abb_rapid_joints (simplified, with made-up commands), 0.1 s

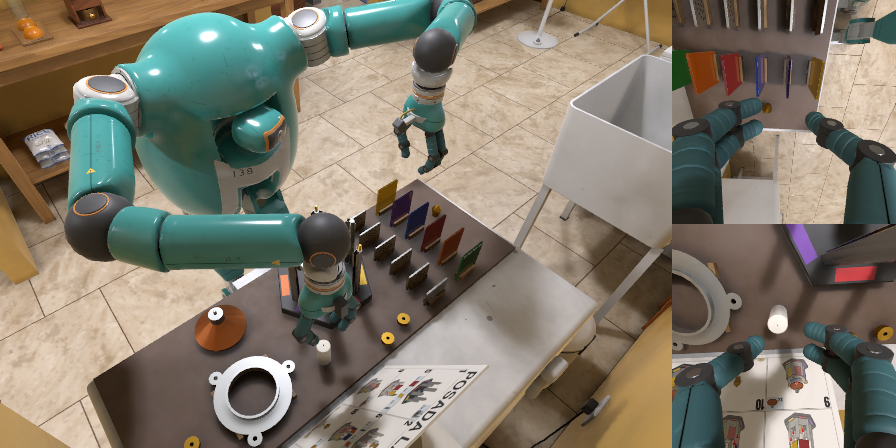R joints 96 46 -71 76 92 -91 -39, 561 -140 116, 0 0 -100, 1 100 0, 36, tips 0 -27 146, 12 26 147, -12 26 147. L joints 95 75 -61 115 -75 98 -118, 412 228 202, -1 1 -100, -100 1 1, 40, tips 0 29 145, 12 -28 147, -12 -28 147. Torso joints 467. Base. Camera 847 -362 777, -51 44 -74, 65 76 0
T_ROB_R: MoveAbsJ [96.0,46.0,-71.4,75.6,92.2,-91.0,-39.4], v10, fine, tool0;
T_ROB_R: g_MoveTo 35.8;
T_ROB_R: Set_thumb [0.0,-27.0,145.6];
T_ROB_R: Set_index [11.5,25.9,146.8];
T_ROB_R: Set_middle [-11.5,25.9,146.8];
T_ROB_L: MoveAbsJ [94.7,75.0,-61.4,114.6,-75.4,97.8,-117.7], v10, fine, tool0;
T_ROB_L: g_MoveTo 39.7;
T_ROB_L: Set_thumb [0.0,28.8,145.2];
T_ROB_L: Set_index [11.5,-28.1,146.9];
T_ROB_L: Set_middle [-11.5,-27.9,146.8];
Set_torso [467.2];
Set_base [0.0,0.0,0.0];

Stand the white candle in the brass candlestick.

T_ROB_R: MoveAbsJ [93.8,46.4,-71.8,76.4,90.8,-89.2,-39.6], v150, fine, tool0;
T_ROB_R: g_MoveTo 36.1;
T_ROB_R: Set_thumb [0.0,-27.0,145.7];
T_ROB_R: Set_index [11.5,26.3,146.9];
T_ROB_R: Set_middle [-11.5,26.3,146.9];
T_ROB_L: g_MoveTo 40.0;
T_ROB_L: Set_index [11.5,-28.7,146.8];
T_ROB_L: Set_middle [-11.5,-28.4,146.7];
Set_base [-0.1,0.0,0.0];
